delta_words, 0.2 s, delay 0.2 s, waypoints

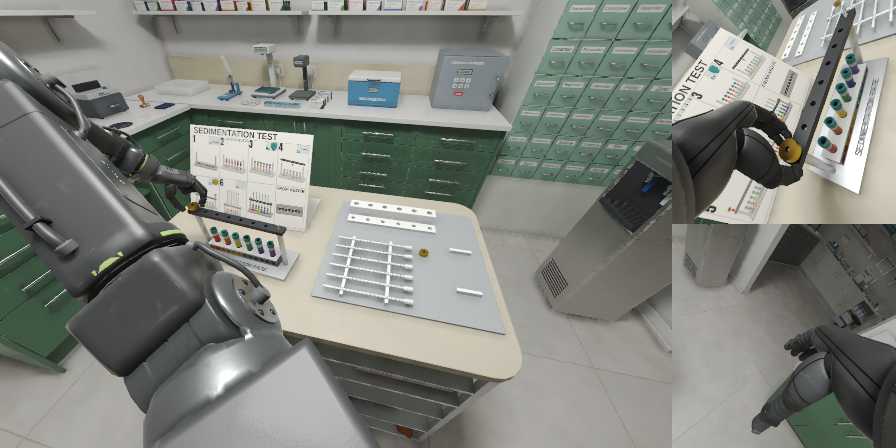R 495 286 -142, 1 100 0, 99 -1 13, 81, tips 13 -10 103, 18 89 104, 3 90 105, -11 90 102, -24 88 86. L -380 383 518, 0 100 0, -82 0 -57, 32, tips 12 -17 104, 20 -62 105, 5 -62 105, -8 -34 55, -18 -33 49. Base. Head 54 41. Camera 1402, 0 66 76, 100 0 0

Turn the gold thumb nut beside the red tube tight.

R right 1 near 1 tipaway 0m500500500r500500500 L up 1 near 1 ccw 57 open 1t500500500i500500500m500499500r500500500l500500499 B500500500
